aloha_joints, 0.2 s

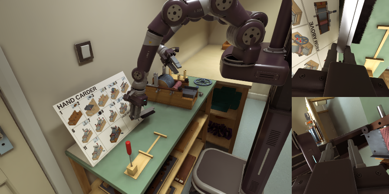R joints -23 73 -3 65 -139 -92 122, 375 106 247, -78 37 -51, 46 -22 -86, 36. L joints 31 43 43 69 -15 13 -114, 451 438 102, 15 16 -98, -98 15 -12, 19. Torso joints 818. Base. Camera -5 954 581, 52 -71 -48, -83 -56 -7
[0.540, 0.755, 0.746, 1.210, -0.268, 0.227, -1.991, 0.20, -0.408, 1.275, -0.050, 1.131, -2.434, -1.609, 2.129, 0.39, 0.818, 0.000, 0.000, 0.000]

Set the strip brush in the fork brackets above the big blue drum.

[0.500, 0.582, 0.787, 1.396, -0.257, 0.088, -2.028, 0.00, -0.410, 1.278, -0.052, 1.128, -2.432, -1.609, 2.133, 0.39, 0.818, 0.000, 0.000, 0.000]
